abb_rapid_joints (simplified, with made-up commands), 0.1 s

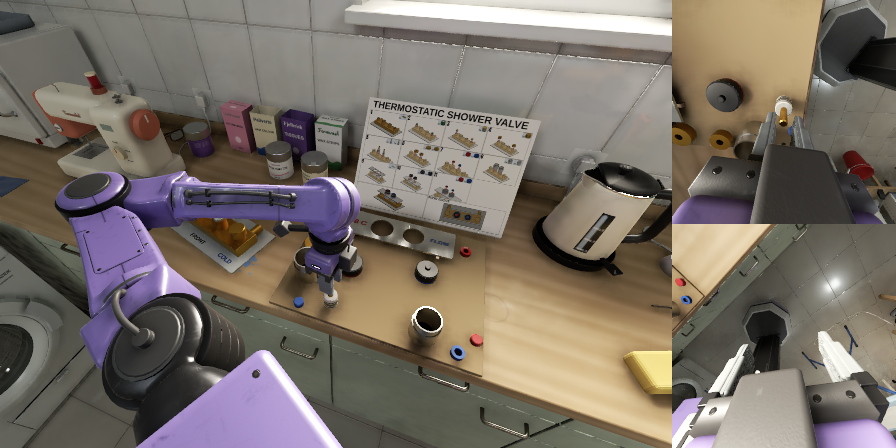R joints 152 65 58 127 -16 -119 97, 354 -235 268, 0 0 -100, 0 -100 0, 94. L joints 101 95 79 142 -54 -111 13, 325 315 94, 0 0 -100, -94 -35 0, 24. Torso joints 768. Base. Head 47 46. Camera 105 59 605, 47 51 -72, 74 -68 0
T_ROB_R: MoveAbsJ [151.7,65.2,57.8,127.4,-16.2,-118.7,97.1], v10, fine, tool0;
T_ROB_R: g_MoveTo 94.0;
T_ROB_L: MoveAbsJ [101.5,95.0,78.7,141.5,-54.4,-110.9,12.9], v10, fine, tool0;
T_ROB_L: g_MoveTo 24.1;
Set_torso [767.5];
Set_base [0.0,0.0,0.0];
Set_head [47.3,45.7];

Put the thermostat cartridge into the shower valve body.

T_ROB_L: MoveAbsJ [99.6,95.0,75.7,141.4,-60.5,-106.3,10.5], v150, fine, tool0;
